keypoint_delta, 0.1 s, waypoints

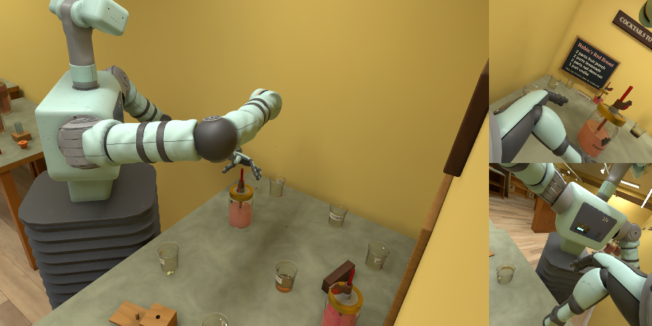R -53 500 868, -17 94 -28, -96 -9 28, 81, tips 13 -10 103, 20 89 104, 5 89 105. L 17 661 1037, -20 23 -95, -98 0 20, 81, tips 13 20 98, 17 -97 101, 4 -100 99. Camera 759, 2 51 86, 100 -5 0

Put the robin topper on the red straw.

R488500497496502501496498502t500499500i500501500m500501500 L500500500500501500500501500t500500500i500497497m500500501
